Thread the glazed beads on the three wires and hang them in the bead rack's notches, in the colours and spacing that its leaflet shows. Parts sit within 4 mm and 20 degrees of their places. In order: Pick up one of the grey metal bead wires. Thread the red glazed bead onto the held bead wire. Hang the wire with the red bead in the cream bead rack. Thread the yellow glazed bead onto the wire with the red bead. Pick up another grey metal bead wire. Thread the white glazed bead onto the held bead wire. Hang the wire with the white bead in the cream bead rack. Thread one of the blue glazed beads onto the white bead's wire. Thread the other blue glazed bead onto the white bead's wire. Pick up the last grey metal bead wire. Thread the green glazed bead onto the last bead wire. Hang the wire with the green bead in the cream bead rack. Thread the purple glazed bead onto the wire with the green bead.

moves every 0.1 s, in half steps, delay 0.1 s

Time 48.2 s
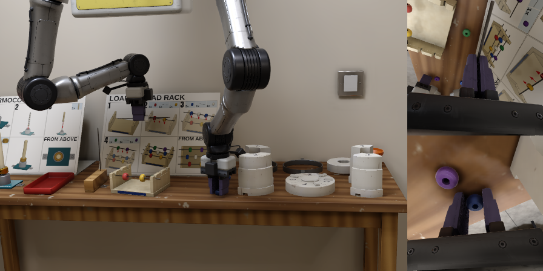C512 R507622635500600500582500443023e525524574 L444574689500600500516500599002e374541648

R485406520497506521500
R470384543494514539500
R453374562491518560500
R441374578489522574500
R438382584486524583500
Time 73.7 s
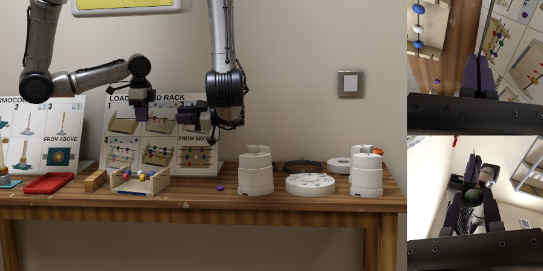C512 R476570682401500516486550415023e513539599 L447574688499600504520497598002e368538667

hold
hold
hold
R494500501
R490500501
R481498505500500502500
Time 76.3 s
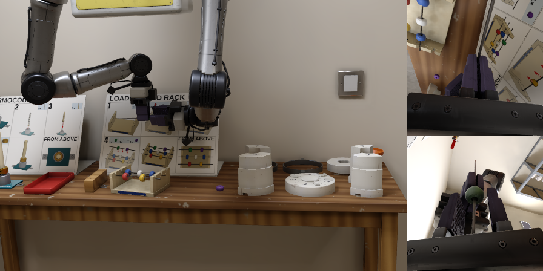C512 R455570686401500516486550415034e502539602 L447574688500600500516500599002e369538666

R587500485500500498506e544498485
R578500482499500490500
R559504477499498478500 L500500500500498500500
R547508463495498456500 L498500500500488500500
R549514448493498438500 L500500500500472500500
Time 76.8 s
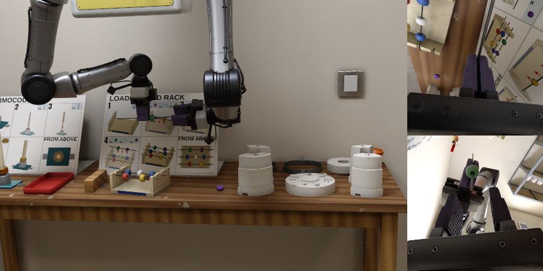C512 R473570681402507516490550414040e512538598 L447574688500600500516500599002e369539666

R557522437491496425500e548462430 L502500498500444500500
R563532434492496416500e539460436 L502500498500420500500
R567558433491496412500e526462442 L500500500500402500500
R571586431491496412500e511468452 L500500500500392500500
R573614430491496414500 L500500500500388502500
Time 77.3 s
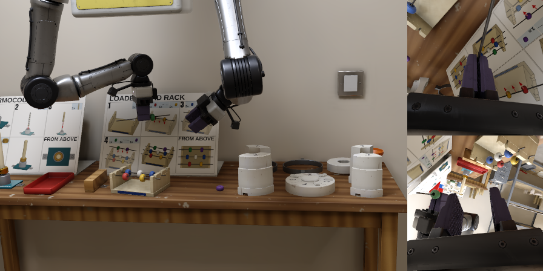C512 R490580664433573509526535410040e523527579 L447574688501600500453500588002e376542650

R571626433491496414500 L500500500500388502500
R564616440491496425500 L500500500500390500500
R553596450493498436500 L498500500500388500500
R537568466495498454500 L500500500500388500500
R523542476498498470500 L502500500502388502500
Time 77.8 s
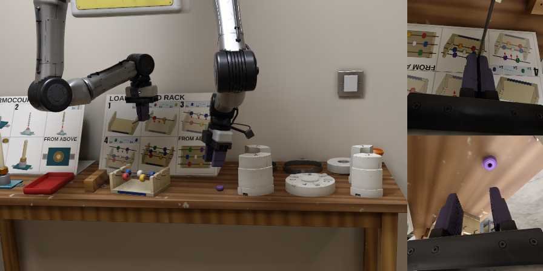C512 R505606650487599502542507410040e517525575 L447574688500600499402501518002e390542632

R511520490 L502498502502388502500e583480435
R503508495499500496500 L502498500500388502500e579478446
L500500500500390500500e554482466
L500500500500396500500e516492487
L498500502502410502500e500500498
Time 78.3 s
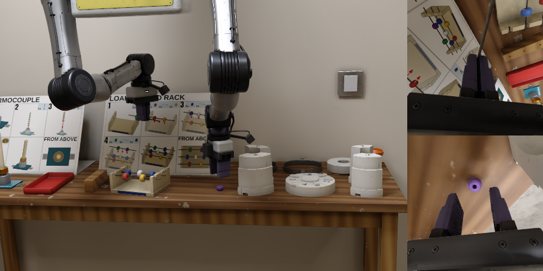C512 R508611647500600500543500410040e514525575 L447574688500600499439500421002e409537616

L500498502500428500500e496502503
L502500500500452500500
L500500500500472500500e506498497
hold
hold
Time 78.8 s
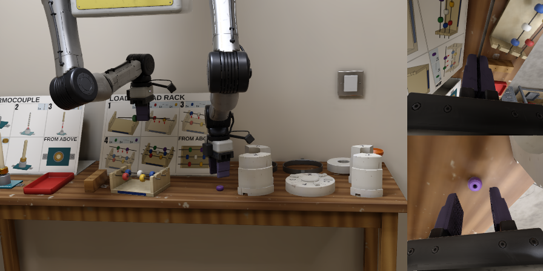C512 R508611647500600500543500410040e514526575 L447574688500600500482500402002e410537616

L500498500500500500500
hold
hold
hold
R500512500
R500524500
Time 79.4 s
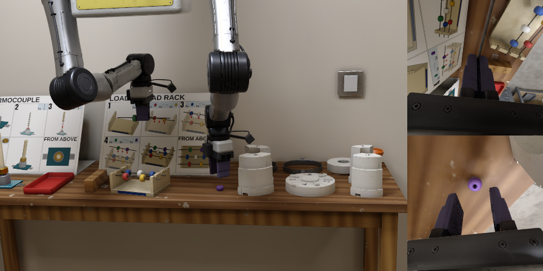C512 R508612647500600500543500410040e514526575 L447574688500600500483500401002e410537616

R500540500
R500550500
R500544500
R500528500500500500478
hold
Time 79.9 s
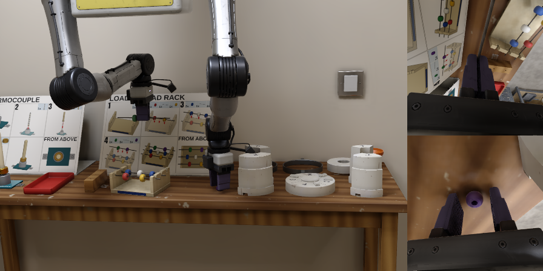C512 R508622647500600500543500410040e513529580 L447574688500600500483500401002e410537616

hold
R500500500
hold
hold
hold
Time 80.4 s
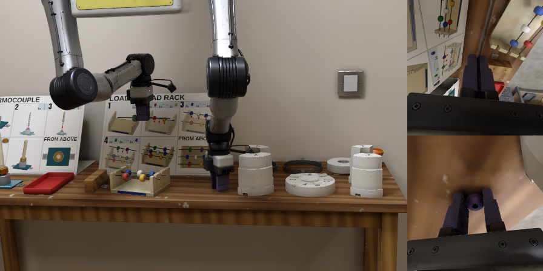C512 R508623647500600500543500410024e513529580 L447574688500600500483500401002e410537616

hold
R500498500
R500484500
R498466500
R493434507500500510500e515484478
R483406519501502522500e527480476
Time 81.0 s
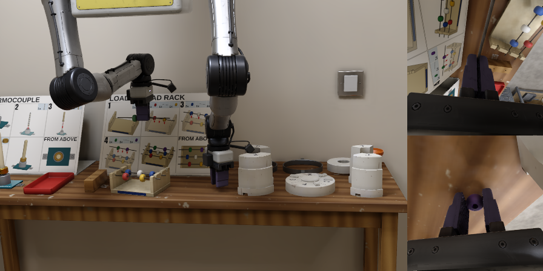C512 R507618647499600500543500410023e513528578 L447574688500600500483500401002e410537616

R467384537505502544500e540484482
R449374552507502564500e544494497
R439374564508502578500
R433382569509504586500
R432402573509504590500 L500500500
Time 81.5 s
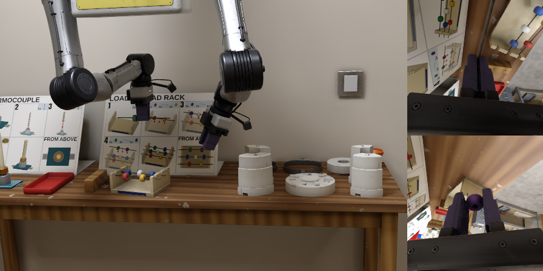C512 R495585660446584507532528410023e523526578 L447574688500600500483500401002e410537616

R434426573509504590500
R438452572509504590500e479542564
R442470571509504588500e462542570
R451482562510504577500e456538571 L500500500
R459486553508504564500
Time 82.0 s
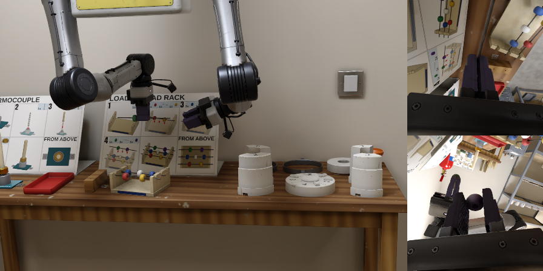C512 R481573676405529514502548413023e520534590 L447574688500600500483500401002e410537616

R473492534505504544500
R483494523502502526500
R493498509502500512500
R498500502501500504500
hold
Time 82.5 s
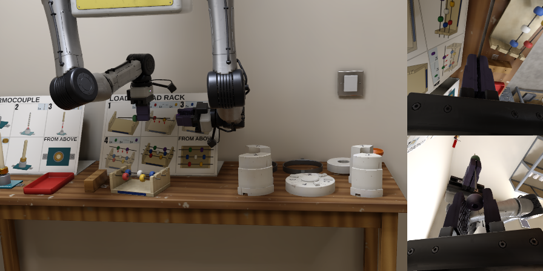C512 R476571683401500516486550415023e514539601 L447574688500600500483500401002e410537616

hold
hold
R496502501
R490502501
R480502503
R474502504
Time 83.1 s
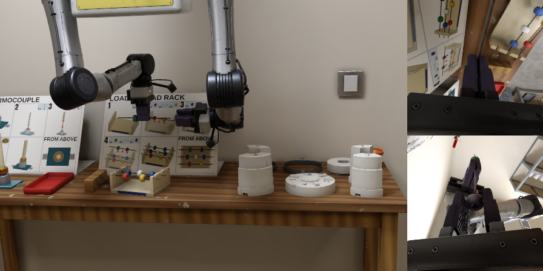C512 R474572684401500516486550415023e513539601 L447574688500600500483500401002e410537616

R470502504
R466500505
R460500506
R451498507
R445500508
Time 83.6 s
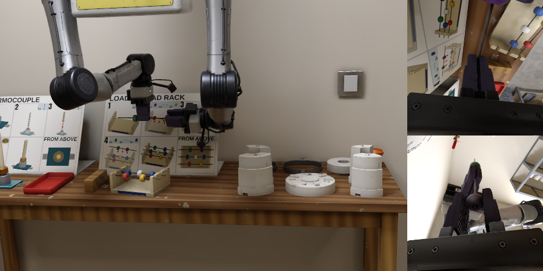C512 R465572685401500516486550415023e509539602 L447574688500600500483500401002e410537616

R447500510
R456500507
R470498504
R484498502
R494500501500500500511
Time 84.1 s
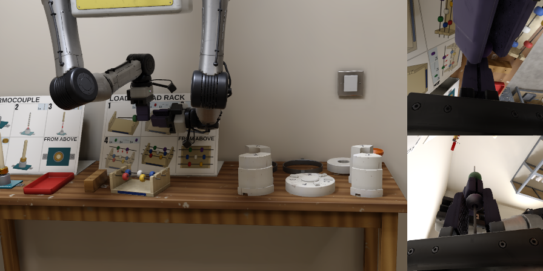C512 R454572687401500516486550415023e502539604 L447574688500600500483500401002e410537616

hold
hold
hold
hold
hold
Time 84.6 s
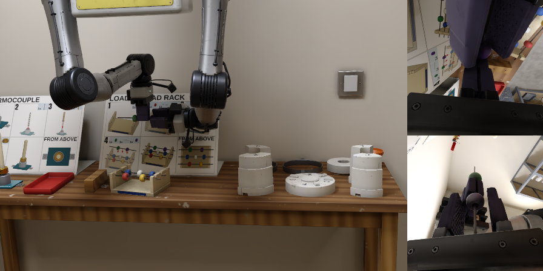C512 R454572687401500516486550415034e502539604 L447574688500600500483500401002e410537616

R504500499
R522500497
R544500493
R571502489500500498500
R589502485501500494500e546498485
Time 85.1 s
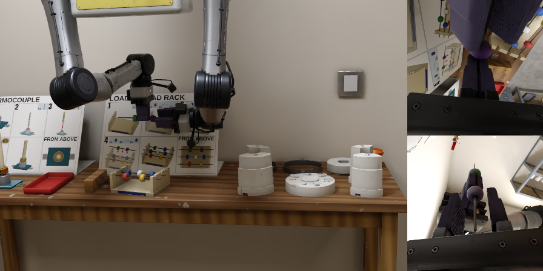C512 R462572685401500516486550415034e507539603 L447574688500600500483500401002e410537616

R586502479499498480500e551494476
R569504475499494466500e552488470 L500500498
R556506471499492450500 L500504490500502500500
R554506470499492437500 L503512477500506500500
R555504465500492431500 L503536455500512500500
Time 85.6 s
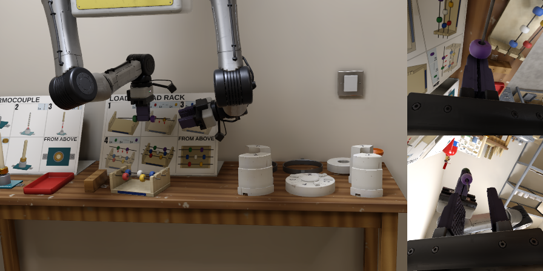C512 R479573680405528512504551414034e518537597 L448574687500600500482500402002e409536616

R558504467500490429500e550478466 L505562437500518498500
R556504467498490432500 L507592424500522498500
R552504472499492437500 L507608426500520498500e455490470
R545502477499494450500 L507602436500518498500
R532500483499496464500 L503582453500512498500
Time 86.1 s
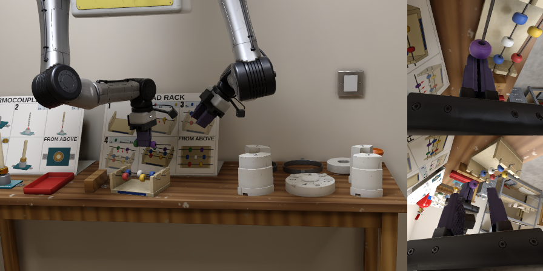C512 R493574671437577505537536415034e530532588 L449595670501600499467499406002e401534607

R517500491499498480500 L500554474500508498500
R507500495500498490500 L500532488
hold
L500504500
hold
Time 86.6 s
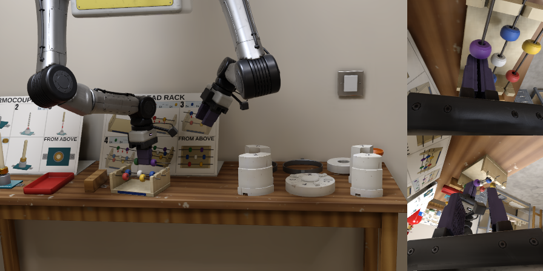C512 R497574669448585504543530415034e533530587 L449605665502600499462500407002e398533606

hold
L500502502
L500506502
L500516502
L500524500
L500528500
L500526500
